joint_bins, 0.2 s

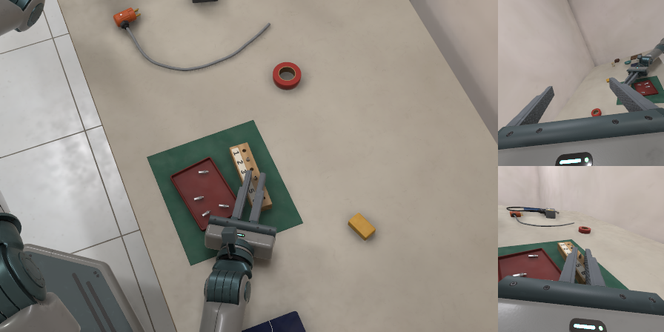R joints 15 52 -43 121 -144 12 11, 577 -131 38, 66 73 -17, 74 -67 0, 16. L joints 41 31 12 93 -75 90 -58, 656 295 320, 33 -94 -7, -91 -30 -29, 128. Torso joints 646. Camera 168 -772 1514, 25 40 -88, 86 -51 1

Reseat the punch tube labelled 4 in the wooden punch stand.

129 130 129 131 129 133 129 33 128 128 128 128 128 128 128 255 128
